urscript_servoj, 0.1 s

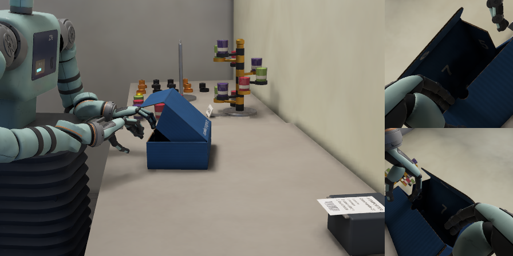R joints 16 62 -54 133 -46 -28 102, 371 -94 87, 52 50 -69, 50 47 73, 50, tips 13 9 104, 18 71 106, 3 70 105. L joints 8 23 -57 131 99 87 -142, 379 68 74, 64 0 -77, -77 0 -64, 36, tips 13 -15 105, 18 -64 105, 3 -64 105. Torso joints 227. Base. Camera 669 -1426 464, -9 96 -25, 100 9 -2
servoj([0.2845, 1.0764, -0.9470, 2.3281, -0.8079, -0.4908, 1.7839]) # right
rq_move(98) # right
set_thumb([0.013, 0.009, 0.104]) # right
set_index([0.018, 0.071, 0.106]) # right
set_middle([0.003, 0.070, 0.105]) # right
servoj([0.1459, 0.3964, -0.9970, 2.2787, 1.7221, 1.5222, -2.4868]) # left
rq_move(140) # left
set_thumb([0.013, -0.015, 0.105]) # left
set_index([0.018, -0.064, 0.105]) # left
set_middle([0.003, -0.064, 0.105]) # left
set_torso([0.227])
set_base([0.000, 0.000, 0.0000])

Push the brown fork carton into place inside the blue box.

servoj([0.4336, 0.9629, -1.0695, 2.3116, -0.4819, -0.7483, 1.6140]) # right
set_thumb([0.013, 0.008, 0.104]) # right
servoj([0.1481, 0.3990, -0.9949, 2.2726, 1.7379, 1.5243, -2.4828]) # left
rq_move(188) # left
set_index([0.018, -0.063, 0.106]) # left
set_middle([0.004, -0.052, 0.103]) # left
set_base([0.000, 0.000, -0.0002])
